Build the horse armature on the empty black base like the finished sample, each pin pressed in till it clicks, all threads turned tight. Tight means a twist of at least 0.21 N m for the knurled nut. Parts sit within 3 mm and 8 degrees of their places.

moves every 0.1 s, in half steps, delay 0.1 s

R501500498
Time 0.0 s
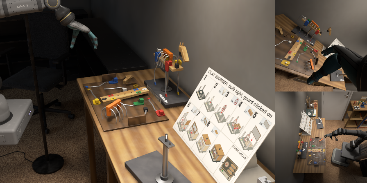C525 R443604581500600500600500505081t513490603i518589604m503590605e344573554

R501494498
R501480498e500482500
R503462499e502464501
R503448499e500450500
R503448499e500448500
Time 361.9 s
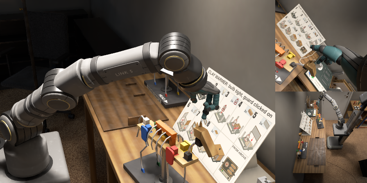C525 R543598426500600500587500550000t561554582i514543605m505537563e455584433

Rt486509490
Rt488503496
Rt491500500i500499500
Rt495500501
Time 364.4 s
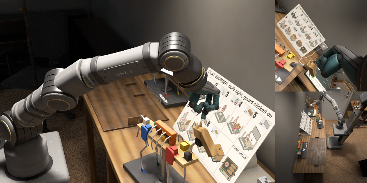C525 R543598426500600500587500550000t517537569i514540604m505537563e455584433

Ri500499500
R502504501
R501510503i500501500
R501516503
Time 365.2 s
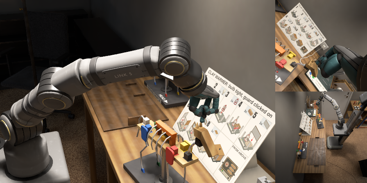C525 R543601426500600500587500550000t517537568i515538604m505537563e453583432

R500504500
hold
Ri500501500
hold
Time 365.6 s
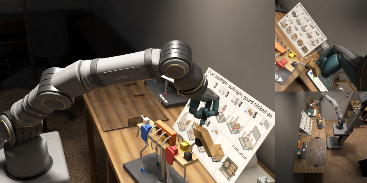C525 R543603426499600500587501550000t518537568i515539604m505537563e453583431

R502502501
R501514503499500497500i500499500e488496487
R503526503e480494484
R501532503i500499500e478492486
R500532500i500501500
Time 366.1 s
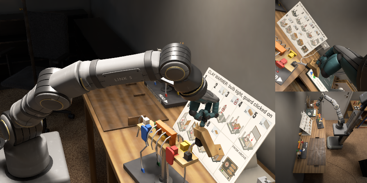C525 R543605426500600500587500550000t518537568i515539604m505537563e451583430

R502536501
R504540499i499502501
R504538499i499501500
R503534497i499502501
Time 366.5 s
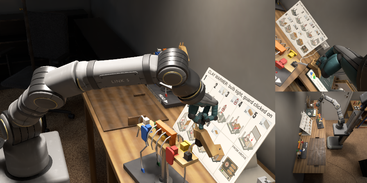C525 R543607427502600500587498549000t517537567i515537603m505537563e449582429

R501520496i499505502
R504502499500500500500i498508503
R504502499i499507502
Ri499507502
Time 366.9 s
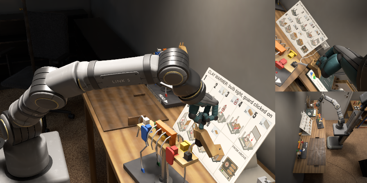C525 R544606427502600500587499550000t517537568i515537603m505537563e449582429

hold
hold
R503500499499500502500i498507502
R503496499i499506502
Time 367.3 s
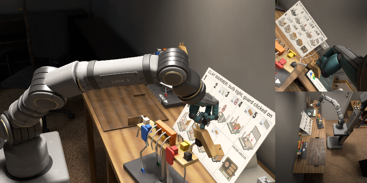C525 R544606427502600500587498549000t518537568i515539604m505537563e449582429

R501490498499500504500i499506502
R501488498499498504500
Ri500499500
R500496500i500497499
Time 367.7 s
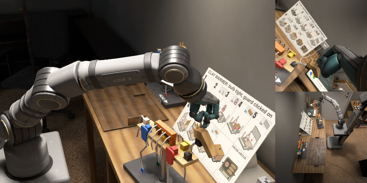C525 R544605426501600500587499550000t518537568i514545606m505537563e450583430

hold
Ri501497499
Ri501497499
R500500500i501497499
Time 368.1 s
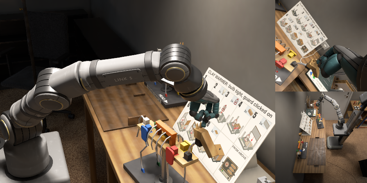C525 R544605426500600499586500550000t518537568i514541605m505537563e451583430

R496506501
R492512499502502501500
R492516499
R497512501
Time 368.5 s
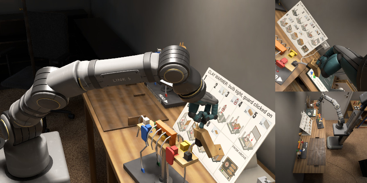C525 R543606426500600500587500550000t518537568i515539604m505537563e450582430

R502506501
R505506498i499501501
hold
R505508498i499501501
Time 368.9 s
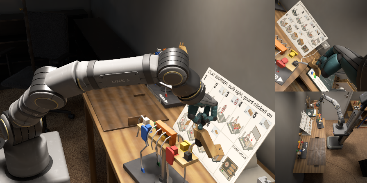C525 R543606426500600500587500549000t518537568i515537603m505537563e449582429

R506512500i499502501
R509518503i499505502
R509530503i499504501
R511540504i499505502
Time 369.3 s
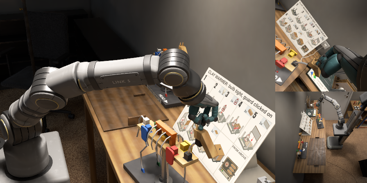C525 R543607426501600500587499549000t517537567i515535603m505537563e450582429

R509542503i498509503
R506538502i498511504
R500524500i497513504
R495506496i497514505
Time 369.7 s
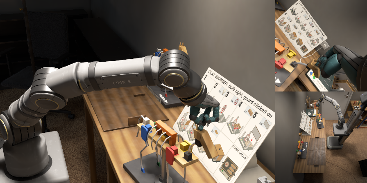C525 R544607426502600500587498549000t517536568i516532601m505537563e450582429

R495492496i497514505
R497480497i497513504
R499480497i498511503
Ri500501500
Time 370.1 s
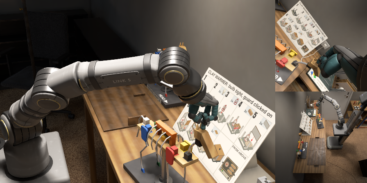C525 R543605426500600500587500549000t518537568i514545606m505537563e450583430

Ri501495499
Ri501494498
hold
R501498503
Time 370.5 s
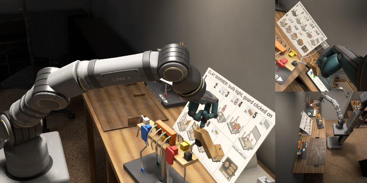C525 R543604425500600500587500549000t518537568i514541605m505537563e450583430

R497490508i500499500
R492482516i500498500
R478476539i500499500
R462478563i500501500
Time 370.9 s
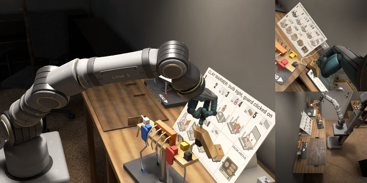C525 R542602427500600500587500549000t518537568i515539604m505537563e450582430

R447484589i500501500
R437492603500498500500
R433500610e412438560
R436508607e419448571
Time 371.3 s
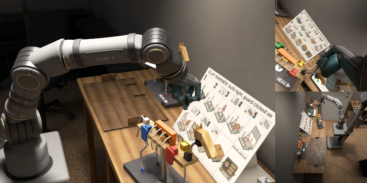C525 R533600442500600500587500550000t518537568i515538604m505537563e438572436

R447530589e436460572
R461556567e452472568
R478586537e474486542
R490602516e491496514
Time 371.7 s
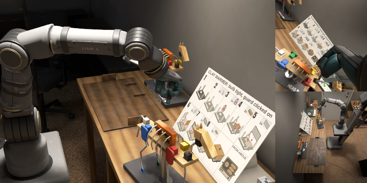C525 R524606457500600500587500550000t517537568i515538604m505537563e425564448

R499592502e501502492
R500570500e504504484
R502546501
R502534501
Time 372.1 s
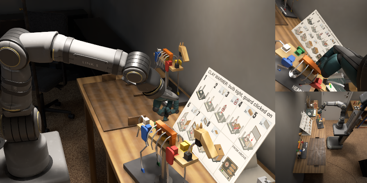C525 R523621458500600500587500550000t517537568i515538604m505537563e424563449

R506530502
R509530503
R511532506
R507538505i499505502
